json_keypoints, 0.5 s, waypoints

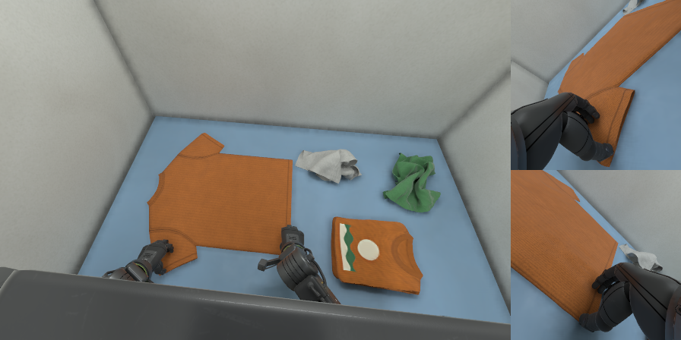R 311 -65 813, 1 0 -100, 100 -1 1, 44, tips 13 11 104, 18 67 106, 3 68 105, -10 68 102, -23 70 92. L 228 285 814, 0 0 -100, -100 1 0, 44, tips 13 -11 105, 17 -68 106, 3 -68 105, -10 -68 102, -23 -70 92. Base. Head 6 57. Camera 117 7 1527, 54 5 -84, 10 -100 0
{"right": {"points": [309.3, -64.6, 933.3, 278.7, -64.4, 813.0, 342.5, -64.9, 813.7], "thumb": [12.7, 11.0, 104.3], "index": [17.6, 67.2, 105.7], "middle": [3.0, 67.6, 105.2], "ring": [-10.4, 68.5, 102.3], "little": [-23.2, 70.0, 91.9]}, "left": {"points": [227.3, 285.1, 933.6, 195.5, 285.0, 813.4, 259.8, 284.3, 813.7], "thumb": [13.1, -10.8, 104.7], "index": [17.5, -67.7, 105.9], "middle": [3.3, -67.7, 105.2], "ring": [-10.4, -68.5, 102.2], "little": [-23.1, -69.8, 91.8]}, "base": [0.0, 0.0, 0.000], "head": [0.099, 1.002]}

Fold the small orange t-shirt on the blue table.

{"right": {"points": [310.4, -64.9, 930.4, 283.7, -64.9, 810.3, 337.7, -65.4, 810.5], "thumb": [12.7, 16.0, 104.3], "index": [17.5, 62.4, 105.7], "middle": [3.0, 62.5, 105.2], "ring": [-10.4, 63.5, 102.3], "little": [-23.2, 66.0, 91.9]}, "left": {"points": [228.1, 285.4, 930.4, 200.9, 285.4, 810.4, 255.7, 284.8, 810.5], "thumb": [12.9, -15.7, 104.6], "index": [17.5, -63.1, 104.9], "middle": [2.9, -62.8, 105.0], "ring": [-10.4, -63.5, 102.2], "little": [-23.1, -64.8, 91.8]}, "base": [-0.1, 0.1, 0.000]}
